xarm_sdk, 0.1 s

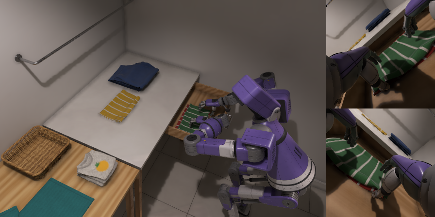R 479 -216 752, 25 2 -97, 94 24 25, 75, tips 15 2 124, 21 92 125, 4 92 125, -13 92 122. L 464 -50 749, 24 3 -97, -97 4 -24, 75, tips 15 -2 124, 21 -92 126, 4 -92 126, -13 -92 122. Base. Camera 125 1119 2032, 34 -64 -69, -86 -51 5
right.set_servo_cartesian([479.2, -216.1, 751.7, 165.8, 2.2, 103.5])
right.set_gripper_position(663)
right.move_thumb(15.0, 1.9, 124.5)
right.move_index(21.3, 91.6, 125.4)
right.move_middle(3.5, 91.9, 125.4)
right.move_ring(-12.9, 92.4, 122.0)
left.set_servo_cartesian([463.9, -50.4, 749.3, -166.0, 2.1, -91.9])
left.set_gripper_position(661)
left.move_thumb(15.0, -2.1, 124.4)
left.move_index(21.1, -91.8, 125.7)
left.move_middle(3.8, -91.9, 125.7)
left.move_ring(-12.7, -92.0, 121.7)
base.move(0.0, 0.0, 0.0)

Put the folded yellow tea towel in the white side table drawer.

right.set_servo_cartesian([477.6, -215.9, 751.7, 166.5, 2.0, 103.5])
right.set_gripper_position(720)
right.move_thumb(15.0, -1.1, 124.4)
right.move_index(21.3, 94.7, 125.4)
right.move_middle(3.6, 93.9, 125.4)
right.move_ring(-12.9, 94.4, 122.0)
left.set_servo_cartesian([461.5, -50.9, 750.3, -166.7, 2.1, -91.9])
left.set_gripper_position(723)
left.move_thumb(15.0, 0.9, 124.4)
left.move_index(21.1, -94.8, 125.7)
left.move_middle(3.8, -94.9, 125.7)
left.move_ring(-12.7, -95.0, 121.7)
base.move(-0.2, -0.1, 0.0)
